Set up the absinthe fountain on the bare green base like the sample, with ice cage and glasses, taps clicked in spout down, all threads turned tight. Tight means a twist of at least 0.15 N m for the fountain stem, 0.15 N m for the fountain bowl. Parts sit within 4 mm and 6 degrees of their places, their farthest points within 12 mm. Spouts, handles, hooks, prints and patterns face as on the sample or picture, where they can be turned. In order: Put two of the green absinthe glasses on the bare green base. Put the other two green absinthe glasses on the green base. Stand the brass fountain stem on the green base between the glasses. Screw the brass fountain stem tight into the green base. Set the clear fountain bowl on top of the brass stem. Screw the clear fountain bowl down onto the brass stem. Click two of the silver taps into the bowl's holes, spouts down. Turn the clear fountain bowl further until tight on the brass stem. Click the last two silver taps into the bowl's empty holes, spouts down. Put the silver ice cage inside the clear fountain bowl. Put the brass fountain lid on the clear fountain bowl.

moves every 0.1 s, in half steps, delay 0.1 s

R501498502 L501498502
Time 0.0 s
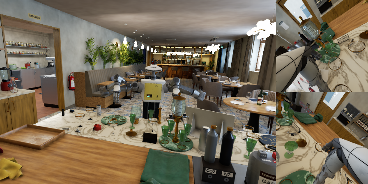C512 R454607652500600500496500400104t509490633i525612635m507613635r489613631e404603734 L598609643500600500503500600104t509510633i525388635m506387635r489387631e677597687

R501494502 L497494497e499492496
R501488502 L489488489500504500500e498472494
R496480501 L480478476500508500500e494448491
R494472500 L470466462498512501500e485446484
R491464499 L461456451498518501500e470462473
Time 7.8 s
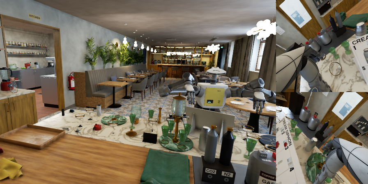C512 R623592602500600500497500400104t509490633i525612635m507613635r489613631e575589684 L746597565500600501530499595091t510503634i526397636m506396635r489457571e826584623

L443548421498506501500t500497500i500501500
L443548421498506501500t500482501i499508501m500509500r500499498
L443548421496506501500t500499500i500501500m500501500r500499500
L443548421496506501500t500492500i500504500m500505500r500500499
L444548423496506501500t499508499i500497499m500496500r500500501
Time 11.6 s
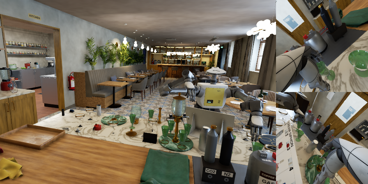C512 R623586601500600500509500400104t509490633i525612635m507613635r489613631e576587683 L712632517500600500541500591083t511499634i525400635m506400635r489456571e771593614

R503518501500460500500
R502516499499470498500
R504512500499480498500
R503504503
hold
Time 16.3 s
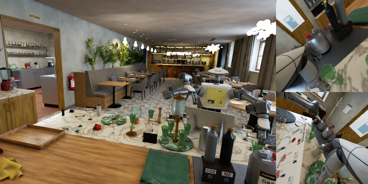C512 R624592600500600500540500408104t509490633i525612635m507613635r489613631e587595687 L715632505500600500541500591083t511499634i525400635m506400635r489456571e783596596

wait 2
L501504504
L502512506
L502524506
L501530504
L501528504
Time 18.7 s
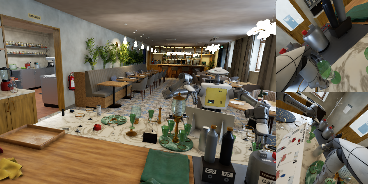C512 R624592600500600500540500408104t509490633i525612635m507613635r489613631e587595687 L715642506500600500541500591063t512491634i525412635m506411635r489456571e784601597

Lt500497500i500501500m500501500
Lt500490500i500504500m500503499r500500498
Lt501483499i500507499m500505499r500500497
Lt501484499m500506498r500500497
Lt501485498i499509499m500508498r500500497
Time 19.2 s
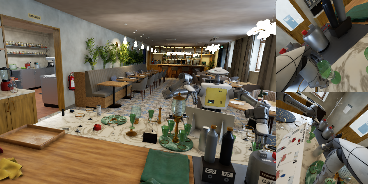C512 R624592600500600500540500408104t509490633i525612635m507613635r489613631e587595687 L715642506500600500541500591059t512488634i526413635m507412635r489456569e784601597

Lt501485499r500500497
Lt501485499r500500497
Lt501485499m500508499r500500497
Lt501485499r500499497
L503494503t501485499r500499497
L503480503t501485499r500499497
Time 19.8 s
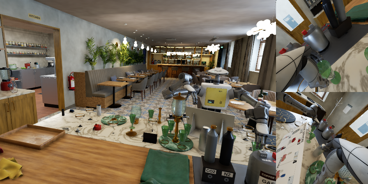C512 R624592600500600500540500408104t509490633i525612635m507613635r489613631e587595687 L715642506500600500541500591059t512488634i526414635m507413635r489456564e784601597

L501460502t501485499
L501436504500502500500t501485499r500499498
L501416504500506500500t501485499
L504402505500508500500t501485499r500498499e488438496
L507398512500510500500t501485499
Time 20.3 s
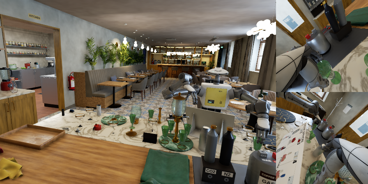C512 R624592600500600500540500408104t509490633i525612635m507613635r489613631e587595687 L715632506500600500542500591059t512488634i526414635m507413635r489455561e783595596

L513400527500512500500t501485499
L515410544500512500500t501485499
L525430563502512499500t501485499
L532450582502514499500t501485499
L536472591502514499500t501485499
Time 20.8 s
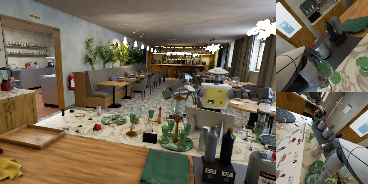C512 R624592600500600500540500408104t509490633i525612635m507613635r489613631e587595687 L718605515500600499552500585059t512488634i526414635m507413635r489453560e792583596

L537486595503514501500t501485499e585508514
L536496598503514501500t501485499
L536498598502512499500t501485499
L535500594504510499500t501485499
L533500584504508500500t501485499
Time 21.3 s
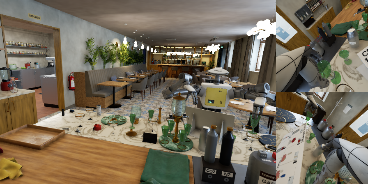C512 R624592600500600500540500408104t509490633i525612635m507613635r489613631e587595687 L727601540500600498563501578059t512488634i526414635m507413635r489453560e815585600

L531502552504506500500t501485499
L528500521t501485499
L517500504502502499500t501485499
Lt501485499
Lt501485499
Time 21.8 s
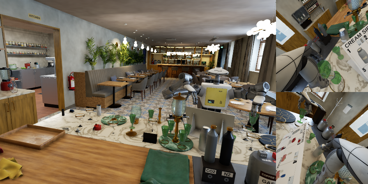C512 R624592600500600500540500408104t509490633i525612635m507613635r489613631e587595687 L734602552500600500566500575059t512488634i526414635m507413635r489453560e826586604

Lt501485499
Lt501485499
Lt501485499
Lt501485499
L500498500t501485499
Lt501485499
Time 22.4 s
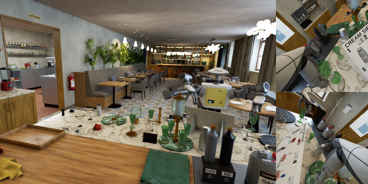C512 R624592600500600500540500408104t509490633i525612635m507613635r489613631e587595687 L734602552501600500566500575059t512488634i526414635m507413635r489453560e826586604

Lt501485499
Lt501485499
Lt501485499
Lt501485499
Rr500491501 Lt501485499
Rr499460495 Lt501485499
Ri501500500r500434467 Lt501485499
Rr500443446 Lt501485499
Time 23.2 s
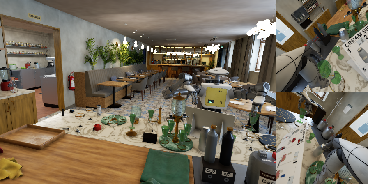C512 R624592600500600500540500408104t509490633i525612635m507613635r488587631e587595687 L734602551501600500566500575059t512488634i526414635m507413635r489453560e826586603

Rr502471450 Lt501485499
Rr501494473 Lt501485499
Lt501485499
Rr500500495 Lt501485499
R501494502 L501494504t501485499
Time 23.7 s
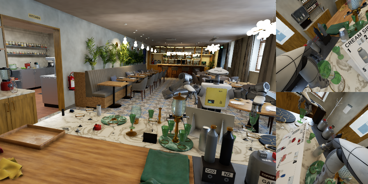C512 R624592600500600500540500408104t509490633i526612635m507613635r489543575e587595687 L734602551501600500566500575059t512488634i526414635m507413635r489453560e826586603

R501486502e502490495 L501484504t501485499e497486499
R503472503e502476495 L501470502t501485499e497472499
R503458503e502464495 L501456502t501485499e495464498
R501450504e503458492 L501450504t501485499e495460498
R501452504e503458492 L501452504t501485499e495460498
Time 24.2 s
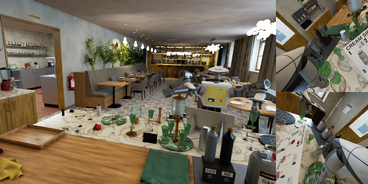C512 R624586600500600500540500408104t509490633i526612635m507613635r489543572e587590686 L734596551501600500566500575059t512488634i526414635m507413635r489453560e826581603

R503460501e502464495 L503460501t501485499e497464497
R501460502e502462495 L503460501t501485499e495464498
R501460502e502464495 L501460502t501485499e495464498
R501462504e502466495 L501462504t501485499e495466498
R503464503e502468495 L501464504t501485499e497468497
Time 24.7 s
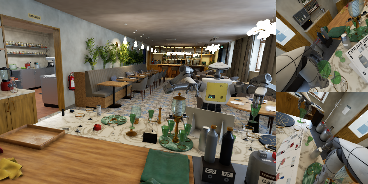C512 R624574600500600500540500408104t509490633i526612635m507613635r489543572e587579686 L734584551501600500566500575059t512488634i526414635m507413635r489453560e825570603

R503464503e502466495 L501464504t501485499e497466497
R501460502e502464495 L501460502t501485499e497462497
R501456502e502460495 L503456501t501485499e495462498
R501460504e502462495 L501458504t501485499e495464498
R501464504e502466495 L501462504t501485499e495466498
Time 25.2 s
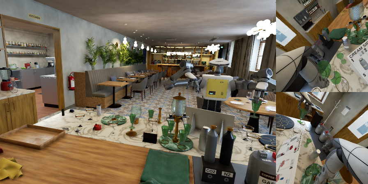C512 R624563600500600500540500408104t509490633i526612635m507613635r489543572e587569686 L734573551501600500566500575059t512488634i526414635m507413635r489453560e826559603

R501468504e503470497 L501468502t501485499e497470499
R503480501e502478499 L503478501t501485499e498476501
R503492501 Lt501485499
Lt501485499
Lt501485499
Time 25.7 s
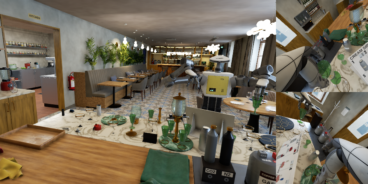C512 R624558600500600500540500408104t509490633i526612635m507613635r489543572e587561687 L734568551501600500566500575059t512488634i526414635m507413635r489453560e826552604

L501496502t501485499
Lt501485499
R506502500t501505501i500496501m500497500 Lt501485499
R516514487500498500500t501507501i500493501m500493500 L501496504t501485499
R531532470500496500500i500490500m500490500 Lt501485499m499508499
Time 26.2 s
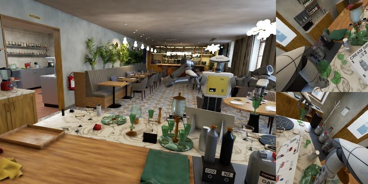C512 R625559600500600500540500408102t509492634i526610636m507611635r489543572e587562686 L734568551501600500566500575059t512488634i526414635m507413635r489453560e826552604

R546546454500496500500t501504500i500497500m500495500 Lt501485499
R555558444500494500500t501503500i500498499m500495500 Lt501485499
R561562442498492501500t501503500i500498500m500497500 Lt501485498
R563562441498490501500t500502500i500499500m500498500 Lt501485498
R563564441498490501500t500517501i499492501m500491500r500501497 Lt501485498
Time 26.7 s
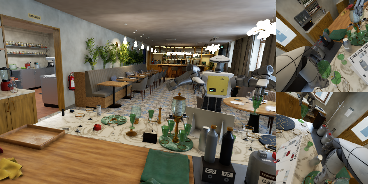C512 R638574585500600501546501411086t510500634i526602636m506602635r489543572e594569676 L734568551501600500566500575059t512489634i526414635m506413636r489453560e826552604

R562564439498490501500t500501500i500499500m500499500r500500499 Lt501485499
R562564439498488501500t500507500i500496500m500496500r500500499 Lt501484499
R562564439497488499500t499493499i500503499m500504500r500500501 Lt501484499
R560564440497488499500r500500501 Lt501484499
R560564440498488501500 Lt501484499
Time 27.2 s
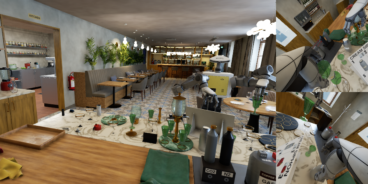C512 R654592568500600501555500416077t511505634i525599636m506599635r489544571e607578662 L734568551501600500566500575059t512489634i526414635m506413636r489453560e826552604

R560564440498490501500 Lt501485499
R560564440497490499500 Lt501485499
R560564440497490499500 Lt501485499
R560564440498490501500 Lt501485499
R560564440496490501500 Lt501485498
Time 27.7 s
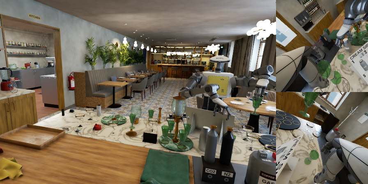C512 R671610550500600501563501423083t511502634i525601635m506601635r489543571e624583649 L734568551501600500566500575059t512489634i526414635m506413636r489453560e826552604

R559566442496492501500 Lt501485498
R552568447498494501500 Lt500485499
R540564459497496499500 Lt500484499
R524554478 Lt500484499
R509538494 Lt500484499
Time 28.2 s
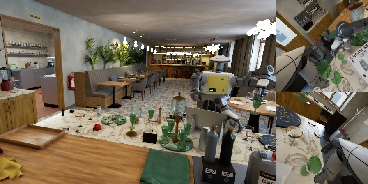C512 R685629536500600501568501427083t511502634i525601635m506601635r489543571e646583638 L734568551500600500566500575059t512489634i526414635m506413636r489453560e826552604

Lt500484499
R497502503498500501500 Lt500484499
Lt500484498
Lt500484498
R500496504 Lt500484498
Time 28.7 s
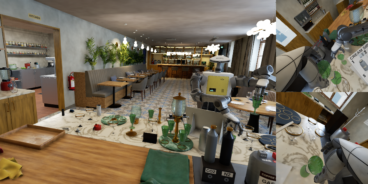C512 R685633535500600500568500427083t511502634i525601635m506601635r489543571e649585638 L734568551501600500566500575059t512489634i526414635m506413636r489453560e826552604

Lt500484499m501507498
R498500507 Lt500485499
R497506510 Lt500485499
R497514510 Lt500484499
R499524509499500498500 Lt500484499
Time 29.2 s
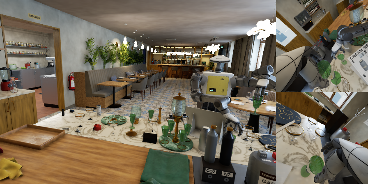C512 R685634536500600500568500427083t511502634i525601635m506601635r489543571e648586638 L734568551500600500566500575059t512489634i526414635m507413635r489453560e826552604

R501528508 Lt500484499
R498526507 Lt500485499
R498520505 Lt500485499
R500514504 Lt500485499
R500508504 Lt500484499
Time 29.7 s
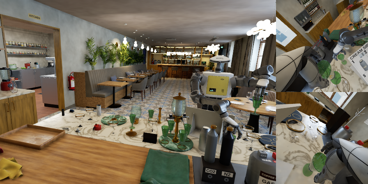C512 R685641536500600500568500427083t511502634i525601635m506601635r489543571e649589639 L734568551500600500566500575059t512489634i526414635m507413635r489453560e826552604

R500502504 Lt500484499
Lt500484499
Lt500484499
Lt500485499
Lt500485499
Lt500484499
R497496508 Lt500484499
Lt500484499
Lt500484498
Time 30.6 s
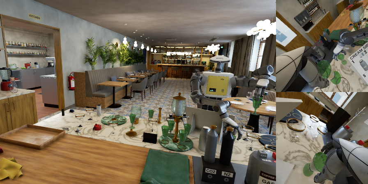C512 R685642536500600500568500427083t511502634i525601635m506601635r489543571e649590640 L734568551500600500566500575059t512489634i526414635m507413635r489453560e826552604

Lt500484498
Lt500484498
Ri500498500m500499500 Lt500485499m499508499
Rt501504500i500494500m500495500 Lt500485499
Lt500485499
Ri500494500m500495500 Lt500484499
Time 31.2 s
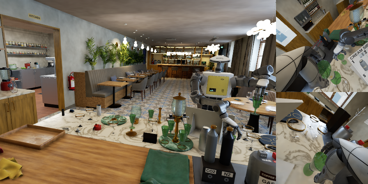C512 R685642537500600500568500427080t511502634i525598635m506599635r489543571e649590640 L734568551500600500566500575059t512489634i526414635m506413635r489453560e826552604

Rt501504500i500494500m500495500 Lt500484498
Rt501504500i500494500m500495500 Lt500484498
Rt501504500i500495500m500495500 Lt500484498
Rt501504500i500495500m500495500 Lt500485499
Rt501504500i500495500m500495500 Lt500484499
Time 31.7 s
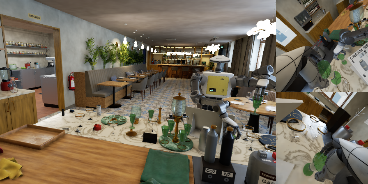C512 R685642537500600500568500427066t512509634i525590635m506591635r489543571e649590640 L734568551500600500566500575059t512489634i526414635m506413635r489453560e826552604

Rt500499500i501500500m500495500 Lt500484499
Rt500505500i500498500m500498500 Lt500484498
Rt501511500i500496500m500497499r500500497 Lt500484498
Rt501517499i499493500m500495499 Lt500484498
Rt501515499r500500497 Lt500484499
Rt501515498i499491499m500491498r500500497 Lt500484499
